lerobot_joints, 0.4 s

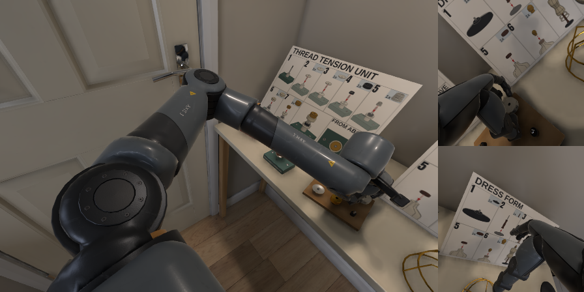R joints 95 67 -66 94 -109 95 -106, 592 -162 227, 0 0 -100, 88 -48 0, 96, tips 17 -13 122, 29 106 123, 6 107 125, -18 107 121. L joints 80 55 -87 114 49 -57 73, 589 21 18, -1 -1 -100, -95 31 0, 24, tips 17 -19 108, 26 -74 109, 6 -44 70, -13 -42 61. Torso joints 472. Camera 106 62 473, 49 55 -67, 75 -66 0
{"right_j1.pos": 94.8, "right_j2.pos": 67.0, "right_j3.pos": -66.1, "right_j4.pos": 94.4, "right_j5.pos": -108.6, "right_j6.pos": 95.1, "right_j7.pos": -106.4, "right_grip.pos": 100, "right_thumb_x.pos": 16.8, "right_thumb_y.pos": -12.7, "right_thumb_z.pos": 121.9, "right_index_x.pos": 29.1, "right_index_y.pos": 106.0, "right_index_z.pos": 123.5, "right_middle_x.pos": 5.6, "right_middle_y.pos": 107.0, "right_middle_z.pos": 124.6, "right_ring_x.pos": -18.0, "right_ring_y.pos": 106.8, "right_ring_z.pos": 121.1, "left_j1.pos": 79.6, "left_j2.pos": 54.8, "left_j3.pos": -87.0, "left_j4.pos": 113.6, "left_j5.pos": 49.2, "left_j6.pos": -56.6, "left_j7.pos": 73.0, "left_grip.pos": 25, "left_thumb_x.pos": 17.3, "left_thumb_y.pos": -19.0, "left_thumb_z.pos": 107.6, "left_index_x.pos": 26.4, "left_index_y.pos": -73.8, "left_index_z.pos": 109.1, "left_middle_x.pos": 5.6, "left_middle_y.pos": -44.2, "left_middle_z.pos": 69.8, "left_ring_x.pos": -13.4, "left_ring_y.pos": -41.8, "left_ring_z.pos": 60.9, "t1.pos": 472.0}

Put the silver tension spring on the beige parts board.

{"right_j1.pos": 94.8, "right_j2.pos": 67.0, "right_j3.pos": -66.1, "right_j4.pos": 94.4, "right_j5.pos": -108.6, "right_j6.pos": 95.1, "right_j7.pos": -106.4, "right_grip.pos": 100, "right_thumb_x.pos": 16.8, "right_thumb_y.pos": -12.7, "right_thumb_z.pos": 121.9, "right_index_x.pos": 29.1, "right_index_y.pos": 105.9, "right_index_z.pos": 123.5, "right_middle_x.pos": 5.6, "right_middle_y.pos": 107.0, "right_middle_z.pos": 124.6, "right_ring_x.pos": -18.0, "right_ring_y.pos": 106.8, "right_ring_z.pos": 121.1, "left_j1.pos": 81.9, "left_j2.pos": 56.2, "left_j3.pos": -84.9, "left_j4.pos": 114.9, "left_j5.pos": 53.3, "left_j6.pos": -58.9, "left_j7.pos": 71.6, "left_grip.pos": 24, "left_thumb_x.pos": 17.3, "left_thumb_y.pos": -19.2, "left_thumb_z.pos": 107.6, "left_index_x.pos": 26.1, "left_index_y.pos": -73.7, "left_index_z.pos": 108.6, "left_middle_x.pos": 5.6, "left_middle_y.pos": -44.0, "left_middle_z.pos": 74.6, "left_ring_x.pos": -13.4, "left_ring_y.pos": -40.7, "left_ring_z.pos": 66.0, "t1.pos": 472.1}
